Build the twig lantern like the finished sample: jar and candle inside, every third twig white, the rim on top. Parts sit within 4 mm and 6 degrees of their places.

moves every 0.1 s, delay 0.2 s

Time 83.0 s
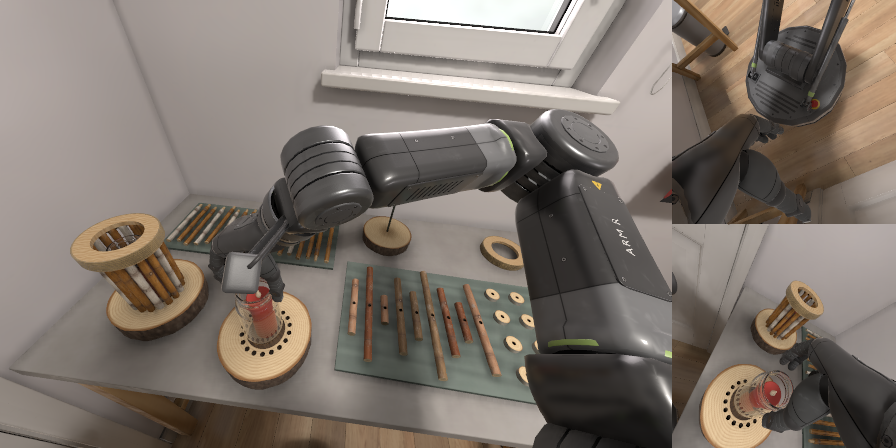C540 R473577300500600499407501536068t515506626i524590626m506589625r490540562l479540556e570530321 L425657232452588496412452502096t515512623i521394624m504394625r487393622l472396602e384596175 E476532

R501509500
Rm500502500r500500502
R501501500l500500501
Rr500501501
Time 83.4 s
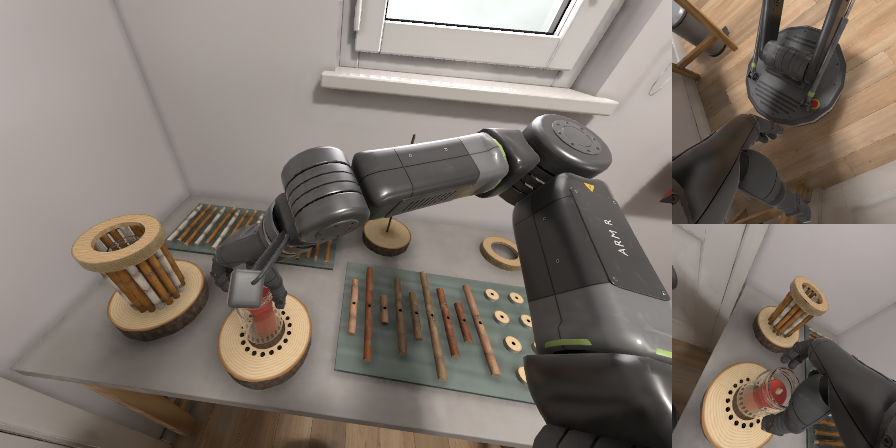C540 R473581300500600499407501536077t515501625i524593625m506593625r490539565l479539559e570531321 L425657232452588496412452502096t515512623i521394624m504394625r487393622l472396602e384596175 E476532

Rt500504500i500495500m500495500
hold
Ri500495500
Rt500503500i500495500m500495500
Rt500503500i500495500m500495500
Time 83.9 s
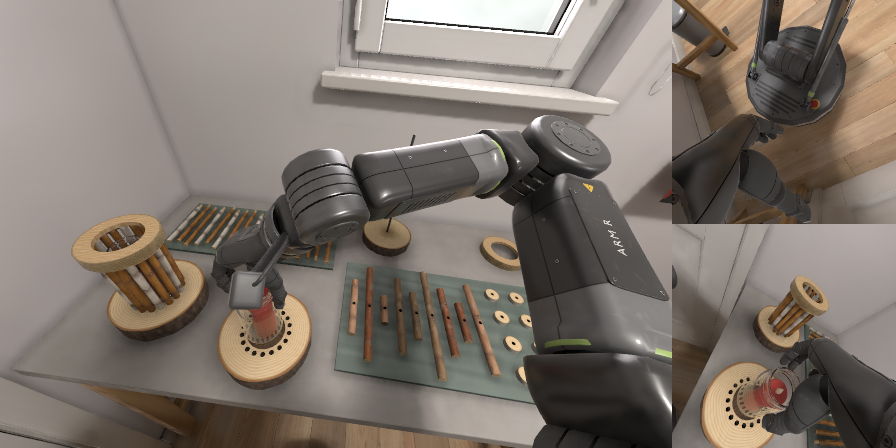C540 R473581300500600499407501536070t515504625i524589625m506589625r490540566l478539560e570531321 L425657232452588496412452502096t515512623i521394624m504394625r487393622l472396602e384596175 E476532

Rt500503500i500495500m500495500
Rt500503500i500495500m500495500
Rt500503500i500495500m500495500
Rt500504500i500495500m500495500
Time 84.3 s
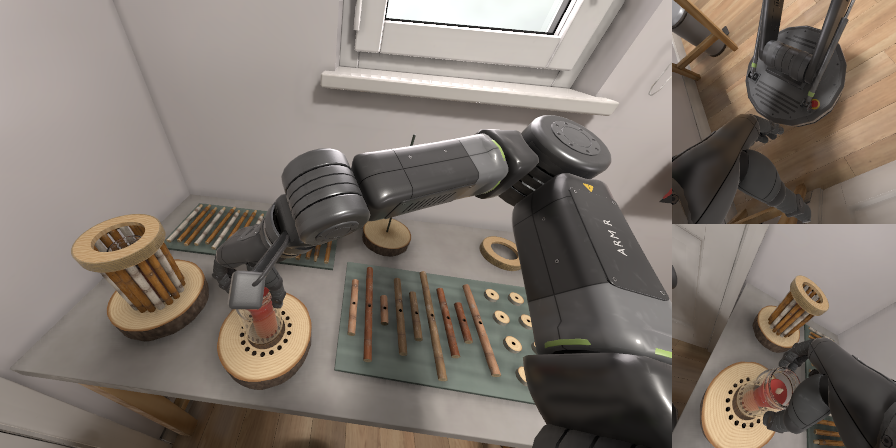C540 R473581300500600499407501536061t515507625i524582625m506583625r490540566l478539560e570531321 L425657232452588496412452502096t515512623i521394624m504394625r487393622l472396602e384596175 E476532

Ri500495500m500495500
Rt500504500i500495500m501500500
Rt500504500i500495500m500502500
Rt500500499i500499500m500499500
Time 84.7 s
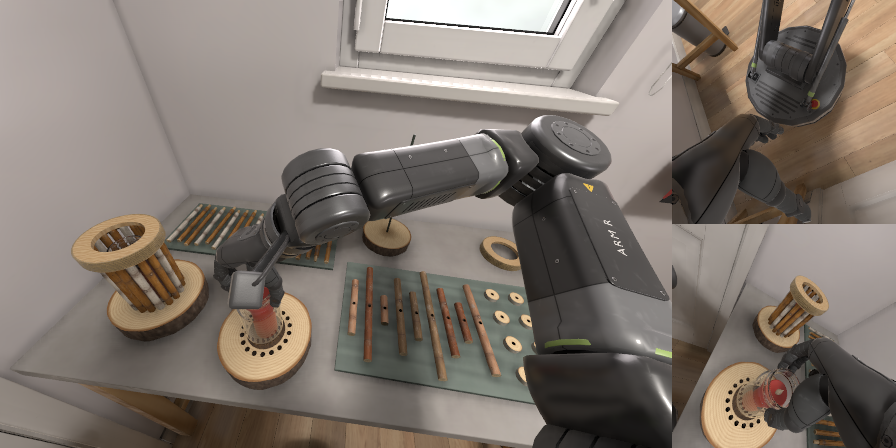C540 R473580300500600499407501536052t515511625i524577625m506578626r490540566l478539560e570531321 L425657232452588496412452502096t515512623i521394624m504394625r487393622l472396602e384596175 E476532

Rt500506499i499497499m500495499r500500499l501500499
Rt501513499i499494499m500491498r500500497l501500497
Rt501518498i499491499m500491498
Rr500500497
Rt501518498i499490499m500490498r500500497l501500498
